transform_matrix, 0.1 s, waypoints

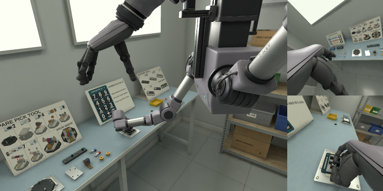R 505 -351 30, 27 -24 -93, -73 -68 -4, 4, tips 15 32 108, 22 58 110, 5 44 67, -12 41 59, -27 39 53. L 411 317 631, 0 0 -100, -100 0 0, 96, tips 15 12 123, 26 -105 124, 5 -106 125, -16 -106 122, -40 -102 103. Base. Camera 306 742 759, 5 -92 -39, -100 -4 -3
right matrix: 0.624 -0.733 0.270 0.505 -0.695 -0.679 -0.236 -0.351 0.356 -0.041 -0.933 0.030; gripper: 0.004; thumb: 0.015 0.032 0.108; index: 0.022 0.058 0.110; middle: 0.005 0.044 0.067; ring: -0.012 0.041 0.059; little: -0.027 0.039 0.053
left matrix: 0.000 -1.000 0.000 0.411 -1.000 0.000 0.000 0.317 0.000 0.000 -1.000 0.631; gripper: 0.096; thumb: 0.015 0.012 0.123; index: 0.026 -0.105 0.124; middle: 0.005 -0.106 0.125; ring: -0.016 -0.106 0.122; little: -0.040 -0.102 0.103
base: 0.000 0.000 0.000

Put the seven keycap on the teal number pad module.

right matrix: 0.683 -0.699 0.211 0.511 -0.679 -0.715 -0.168 -0.355 0.268 -0.029 -0.963 0.029; gripper: 0.000; thumb: 0.015 0.035 0.107; index: 0.022 0.055 0.108; middle: 0.005 0.044 0.066; little: -0.028 0.039 0.053
base: 0.000 -0.001 -0.001
